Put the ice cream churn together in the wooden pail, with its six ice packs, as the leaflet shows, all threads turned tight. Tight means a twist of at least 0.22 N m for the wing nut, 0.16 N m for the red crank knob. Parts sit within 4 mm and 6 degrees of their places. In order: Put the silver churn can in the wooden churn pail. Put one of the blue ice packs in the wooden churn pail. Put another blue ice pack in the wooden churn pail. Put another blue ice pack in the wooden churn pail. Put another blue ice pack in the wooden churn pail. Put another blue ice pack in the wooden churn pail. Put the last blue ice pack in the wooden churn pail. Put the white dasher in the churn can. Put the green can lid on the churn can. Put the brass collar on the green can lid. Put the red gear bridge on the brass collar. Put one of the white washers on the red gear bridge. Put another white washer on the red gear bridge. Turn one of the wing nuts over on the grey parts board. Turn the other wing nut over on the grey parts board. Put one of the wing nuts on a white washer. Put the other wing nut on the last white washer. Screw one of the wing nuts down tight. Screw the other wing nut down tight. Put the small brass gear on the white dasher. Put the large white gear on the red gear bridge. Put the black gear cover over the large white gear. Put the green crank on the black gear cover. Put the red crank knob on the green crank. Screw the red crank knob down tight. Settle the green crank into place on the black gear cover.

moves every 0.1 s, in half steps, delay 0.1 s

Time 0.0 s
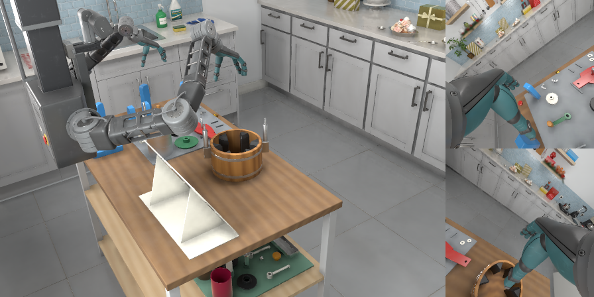C531 R493660663500600500586500551096t515488623i521606624m504606625r487607622e452659576 L401682778500600500414500448096t515512623i521394624m504394625r487393622e307687773

hold
R497498488
R490494472500498500500
R481490449500496500500
R474488426500496500500
R468490411500496500500
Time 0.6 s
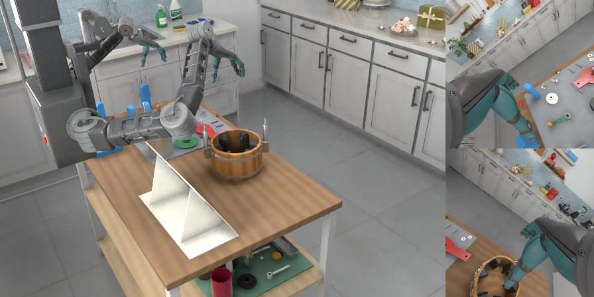C531 R489658652500600500585500553096t515488623i521606624m504606625r487607622e450660566 L401682778500600500414500448096t515512623i521394624m504394625r487393622e307687773

R467494408500494500500
R467500408499492502500
R467508408499492502500
R467516408498492501500
R467524410500492500500
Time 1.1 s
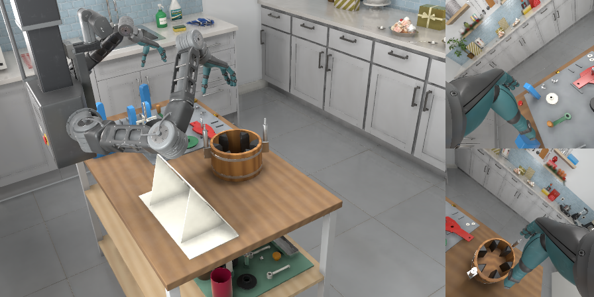C531 R480659627500600500581500558096t515488623i521606624m504606625r487607622e442665543 L401682778500600500414500448096t515512623i521394624m504394625r487393622e307687773

R468534413501492502500
R469540415499492502500
R471546421499492502500
R472552427500494500500
R478546440500496500500
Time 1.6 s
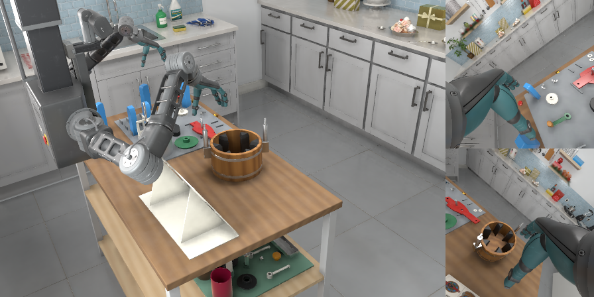C531 R472670604500600500577500564096t515488623i521606624m504606625r487607622e421671520 L401682778500600500414500448096t515512623i521394624m504394625r487393622e307687773

R485536456
R493520477501498502500
R498508492
hold
hold
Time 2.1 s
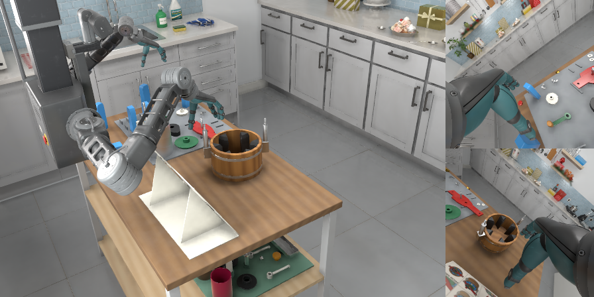C531 R469675598499600500576500565096t515488623i521606624m504606625r487607622e412671514 L401682778500600500414500448096t515512623i521394624m504394625r487393622e307687773

L500498500
R500490500e502492501 L500490500e500490500
R500472500e502476501 L500474500e500474500
R500456500e502462501 L500458500e502462499
R500450500e505456503 L500448500e504454501
R500450500e505456503 L500450500e504454501
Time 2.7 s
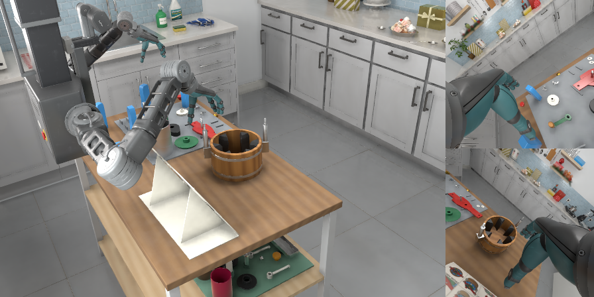C531 R469667598499600500576500565096t515488623i521606624m504606625r487607622e413664515 L401673778500600500414500448096t515512623i521394624m504394625r487393622e308679773

R500458500e502458501 L500458500e502458499
R500460500e500458500 L500460500e500458500
R500464500e495456497 L500464500e496458499
R500478500e493464496 L500478500e492468500
hold
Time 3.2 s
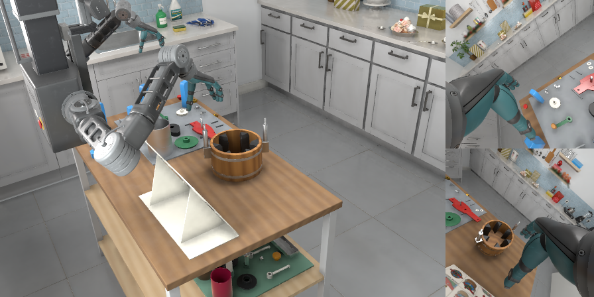C531 R469657598499600500576500565096t515488623i521606624m504606625r487607622e413655515 L401663778500600500414500448096t515512623i521394624m504394625r487393622e308670773

L500500500
hold
hold
hold
B500497500
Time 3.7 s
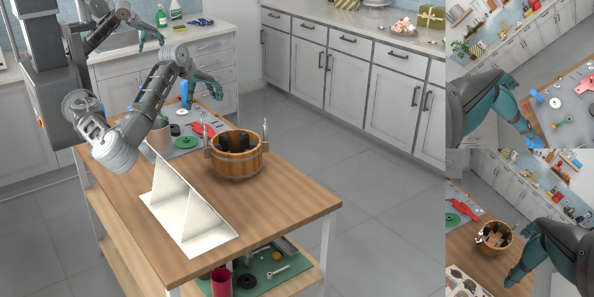C531 R469657598499600500576500565096t515488623i521606624m504606625r487607622e412653514 L401663778500600500414500448096t515512623i521394624m504394625r487393622e307668773

B500486500
B500471500
B500457500
B500448500
B501446499
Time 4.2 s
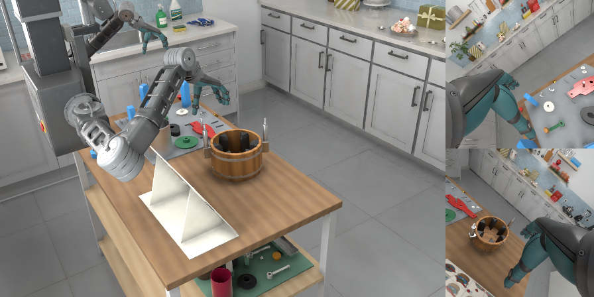C531 R478657583499600500576500565096t515488623i521606624m504606625r487607622e421653499 L409663763500600500414500448096t515512623i521394624m504394625r487393622e316668758

B501450499
B500460500
B500475500
B500491500
hold
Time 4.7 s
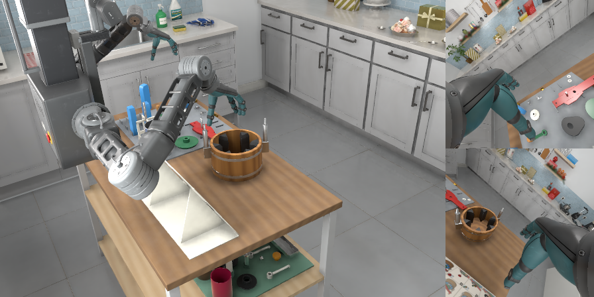C531 R488657567499600500576500565096t515488623i521606624m504606625r487607622e430653483 L420663747500600500414500449096t515512623i521394624m504394625r488393622e326668742

hold
hold
hold
hold
hold
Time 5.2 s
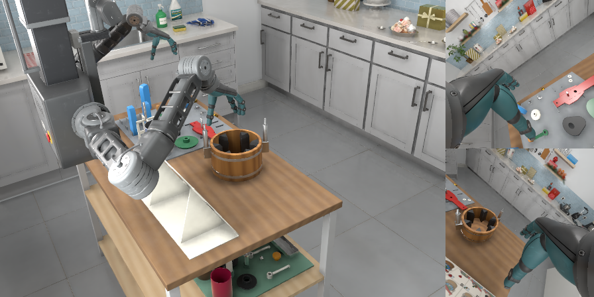C531 R487657568499600500576500565096t515488623i521606624m504606625r487607622e430653484 L419663748500600500414500448096t515512623i521394624m504394625r487393622e325668743

hold
Lt500504499i500495498m500498499
Lt498512494i500487493m500491495r500495497
Lt501519489i500481488m500485491r500486492
Lt501519486i500482486m500484488r500483489
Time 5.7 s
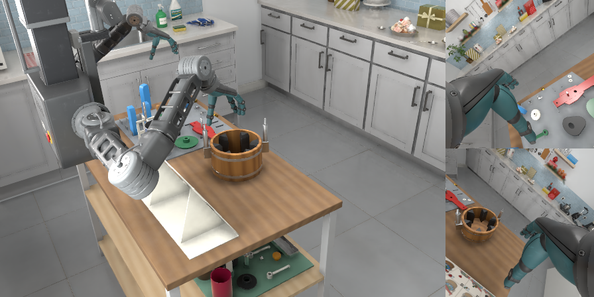C531 R487657568499600500576500565096t515488623i521606624m504606625r487607622e430653484 L419663748500600500414500448096t514523618i521383619m504386621r487388619e325668743

Lt502514489i500487489m500485488r500483487
Lt499507493i500493492
Lt497502497m500494495r500493494
Lm500497498
L499496498500502500500t500496504i500504504m500504504r500505504
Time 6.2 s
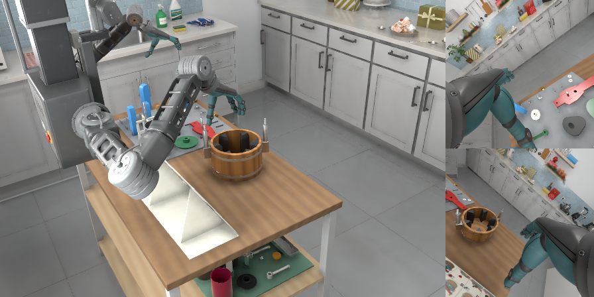C531 R487657568499600500576500565096t515488623i521606624m504606625r487607622e430653484 L419663748500600500414500449096t513536607i521371607m504370608r487370605e325668743

L498480486500508500500r500505504
L496462472500516500500t502496505r500505504
L495442454500526500500t501496503i500506504m500505504r500504504
L493430440500534500500r500503503
L492432429500538500500t500497502e521462502
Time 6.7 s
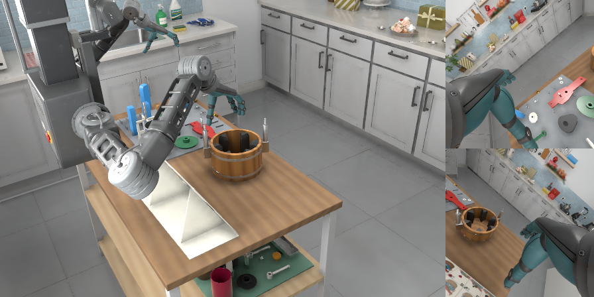C531 R487657568499600500576500565096t515488623i521606624m504606625r487607622e430653484 L418651738500600500406500466096t515530612i521378613m504377615r487377612e331665743

Re500500500 L491444426500538500500t500499501i500499500e517460501
Re502506501 L489456426500536500500t500495503i500503502m500503501e513466500
L491468426498536501500t500499500i500500501m500501500e517474501
L491476426498538501500t500495502i500503502m500502501
L491490426500538500500t500501499i500499500m500499500
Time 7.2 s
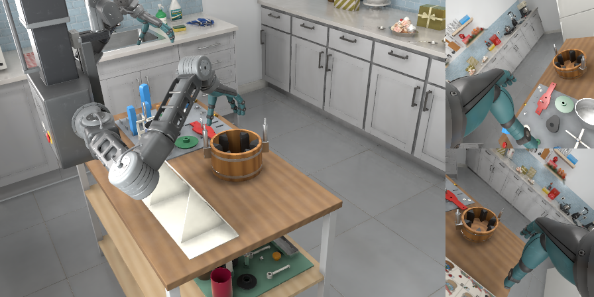C531 R487657568499600500576500565096t515488623i521606624m504606625r487607622e430653484 L416640718500600501400500501096t515526615i521380615m504380616r487378612e335657743

L492502429500536500500
L491512434498536501500i500499499
L492524438498538501500
L493532442498538501500
L493538448500536500500
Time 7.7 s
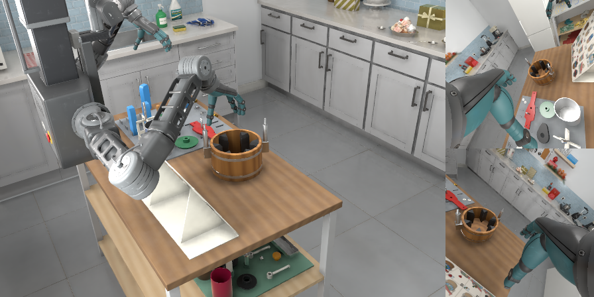C531 R487657568499600500576500565096t515488623i521606624m504606625r487607622e430653484 L413644700500600501407500536096t515527614i521379615m504379616r487378612e340661743

L495544454500536500500
L494550458499538502500
L495554462498538501500
L496556466500536500500
L497558470500536500500
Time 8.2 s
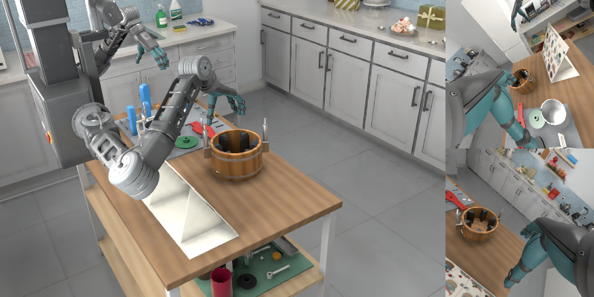C531 R487657568499600500576501565096t515488623i521606624m504606625r487607622e430653484 L412658688500600501425499566096t515527614i521379614m504379616r487378612e341670741

L497562474500536500500
L497566476498536501500
L498570478498538501500
L499574482500538500500
L499578484500536500500
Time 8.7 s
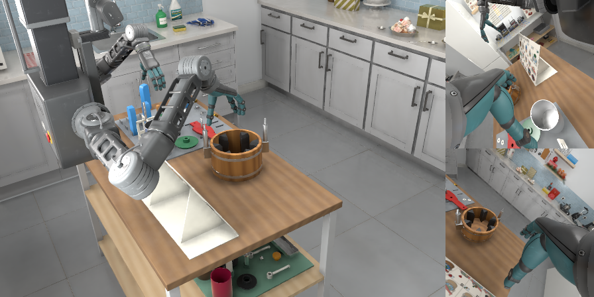C531 R487657568499600500576500565096t515488623i521606624m504606625r487607622e430653484 L411677682500600500453500588096t515527614i521379614m504379616r487378612e340681739

L498582486500536500500
L499588488500538500500
L500594492500538500500
L500598494500536500500
L500594494500532500500e492528488
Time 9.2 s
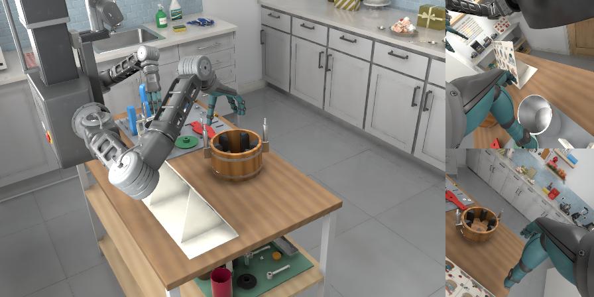C531 R487657568499600500576500565096t515488623i521606624m504606625r487607622e430653484 L411702679500600500486500599096t515527614i521379614m504379616r487378612e338693735

L499576498502524499500
L500552500502514499500
L500524500500506500500
L500506500
hold
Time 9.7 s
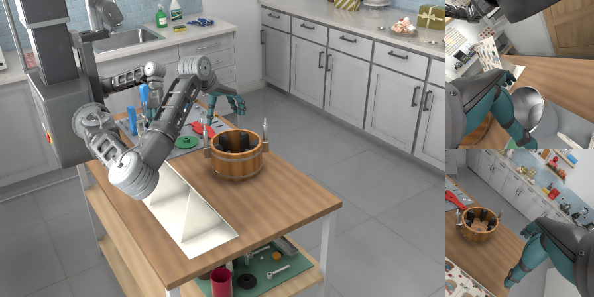C531 R487657568499600500576500565096t515488623i521606624m504606625r487607622e430653484 L411714678500600500499500600096t515527614i521379614m504379616r487378612e337696733

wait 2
L500502500
L502514501
L503528503
L502530501
L502524501
L500512500
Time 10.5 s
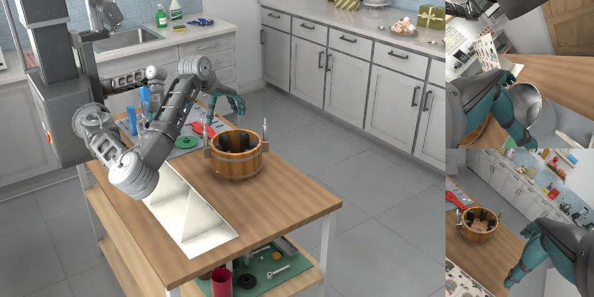C531 R487657568499600500576500565096t515488623i521606624m504606625r487607622e430653484 L412719679500600501499499600096t515527614i521379614m504379616r487378612e336697733

L500504500
hold
hold
Lt500498502i500504503m500505503r500506504
Lt500495503
Li500504503m500505503r500506504
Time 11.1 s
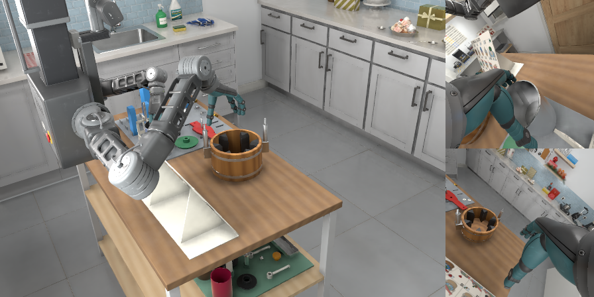C531 R487657568499600500576500565096t515488623i521606624m504606625r487607622e430653484 L412720679500600500499499600096t515526615i521381616m504381618r488381614e336698732

Li500505503m500504503r500505503
Li500504503m500504503r500505503
Lt500499501i500504503m500504503r500505503
Lt500498502i500504503m500505503r500505503
Lt500497502i500506503m500505503r500505503
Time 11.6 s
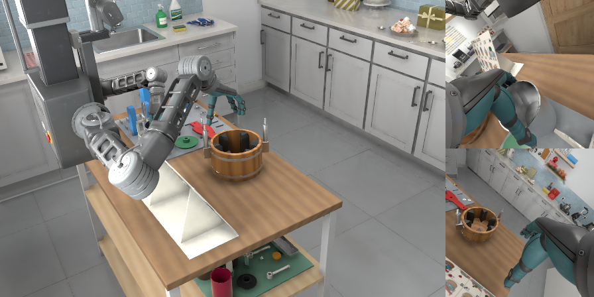C531 R487657568499600500576500565096t515488623i521606624m504606625r487607622e430653484 L412720679500600501499499600096t515521618i521387620m504388622r488389619e336698732

Lt500496502i500502501m500505503r500505502
Lt500494503m500505501r500505501
Lm500505501r500505500
Lt500496502i500501500m500501500r500505500
Lt500495501i500506502m500502500r500501500
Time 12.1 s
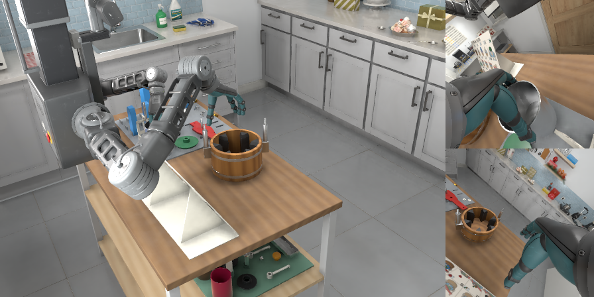C531 R487657568499600500576500565096t515488623i521606624m504606625r487607622e430653484 L412720679500600500499500600096t515516621i521388621m504393625r488396622e336698732

Lt500484503i500512504m500506501r500502501
Lt500474504i500517505m500511501
Lt500474504i499518505m500512502r500506501
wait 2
L501480502500498500500
L502456501500496500500r501504501
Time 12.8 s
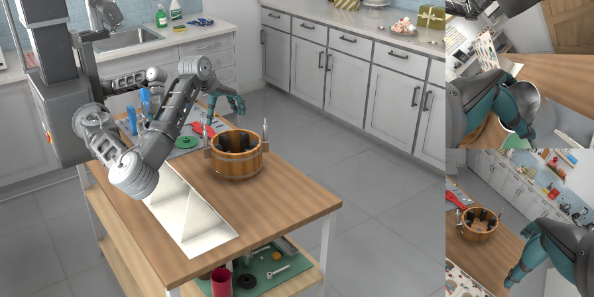C531 R487657568499600500576501565096t515488623i521606624m504606625r487607622e430653484 L412719679500600500498500600096t516512622i521392622m504393625r487398622e336697733

L506424498500492500500
L511402495502488499500
L519394492502486499500t498475503i499516504m501512501r501506501
L526396488500486500500
L535402484498484501500t497476502m501513501r501506501
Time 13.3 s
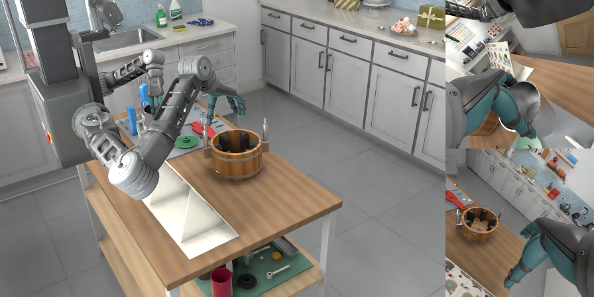C531 R487657568499600500576500565096t515488623i521606624m504606625r487607622e430653484 L416694677500600501487499599096t516511623i521391622m504392625r487397622e347690734

L544406481500482500500
L556412477500480500500t496477502
L563420473499480498500
L570428469499478498500t495479502i499520506m501516502r502508502
L577436465500478500500
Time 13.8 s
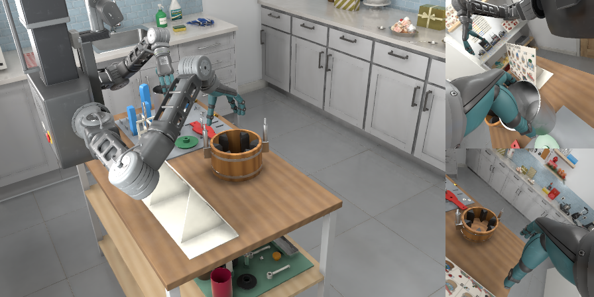C531 R487657568499600500576501565096t515488623i521606624m504606625r487607622e430653484 L431672670500600500469499595096t516510623i521389621m504391625r487395621e367678730

L583446463500476500500
L587456462499476498500
L590466459499476498500
L594474458501476498500
L596484457501478498500t495479502i499520505r502507501
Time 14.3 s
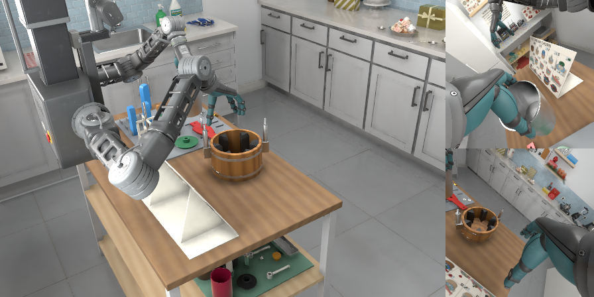C531 R487657568499600500576501565096t515488623i521606624m504606625r487607622e430653484 L455661660499600501448499586096t516511623i522389622m504391625r487396622e386666719

L596492459499478498500
L596504459499478496500
L595514460501480496500
L593528460499482498500
L587540462499482498500
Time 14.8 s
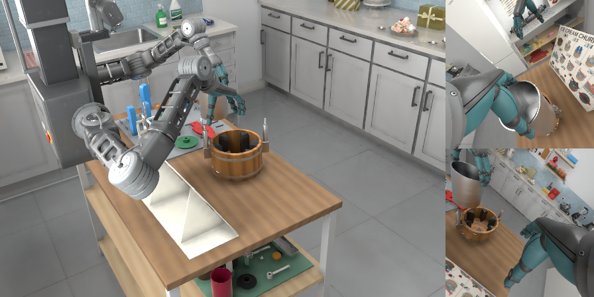C531 R487657568499600500576501565096t515488623i521606624m504606625r487607622e430653484 L481664648499600500433499574096t514511623i522390622m504391625r488395621e398659703

L578558467501482498500e524500453
L565570473501484498500e517502466
L545572483499488498500e506506486
L526566490499490498500
L513554496499494498500t497480502i497519505r501509502
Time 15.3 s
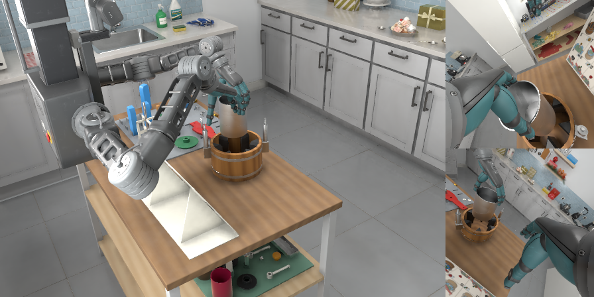C531 R487657568499600500576500565096t515488623i521606624m504606625r487607622e430652484 L496681642499600501423499564096t514511623i522390622m504391625r488395621e402661695

L504542499499496498500
L502518501
L501504502
hold
hold
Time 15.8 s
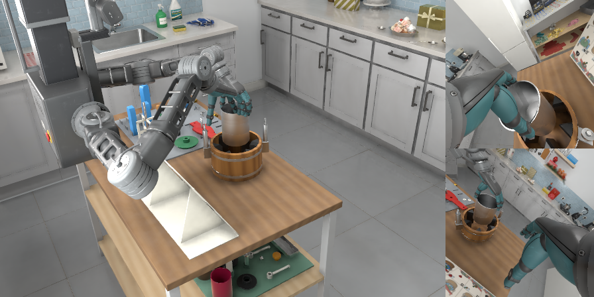C531 R487657568499600500576500565096t515488623i521606624m504606625r487607622e430652484 L496687642500600501422499563096t514511623i521390622m504391625r487396622e402664695

L499506502
L497516503
L499528502
L501538502
L501554502
